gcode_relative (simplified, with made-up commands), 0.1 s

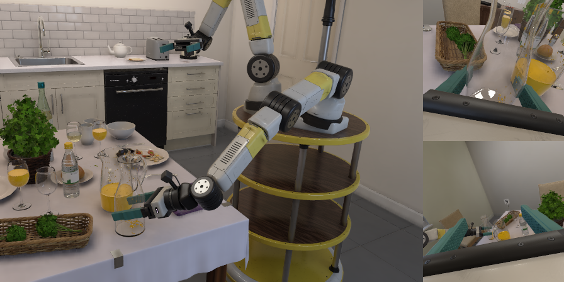R 380 -389 468, 94 32 -7, 31 -94 -11, 110. L 882 -66 70, 44 -83 -35, -88 -47 0, 88. Camera 1508 781 656, -72 -61 -33, -66 75 6

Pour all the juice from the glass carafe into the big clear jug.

T2 G91 G1 X0.0 Y0.0 Z0.0 A0.0 B0.0 C0.0 S78.4
